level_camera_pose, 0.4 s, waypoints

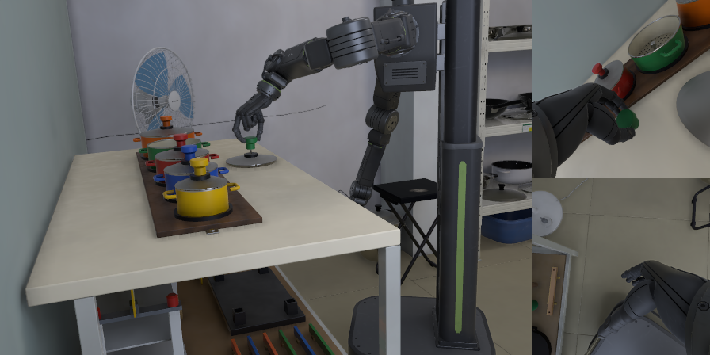R 249 736 1943, -43 64 -64, 7 73 68, 81, tips 13 -10 103, 18 89 104, 3 90 105, -11 90 102, -24 88 86. L -56 229 1385, 0 100 0, 94 1 34, 28, tips 13 -18 104, 20 -59 105, 5 -58 105, -9 -36 47, -18 -35 43. Base. Camera 1177, -1 24 97, 100 6 0
R562684736457564436507573568081t500500500i500500500m500500500r500500500l500500500 L486557596500600500594501534028t500500500i500500500m500500500r500500500l500500500 B500500500

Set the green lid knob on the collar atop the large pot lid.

R562684736457563436507573568081 L485558620500600500598500518013t502479494i499511497m500510496l500501500
